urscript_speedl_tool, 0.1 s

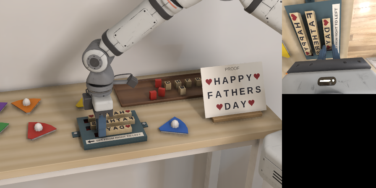R -101 710 1035, -1 100 0, 26 1 -97, 19. Base. Camera 743, 1 50 87, 100 -1 0

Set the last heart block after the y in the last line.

speedl(in_tool([0.000, 0.000, 0.000, 0.00, 0.00, 0.00]), a=5)
rq_move(177)
set_base([0.000, 0.000, 0.00])
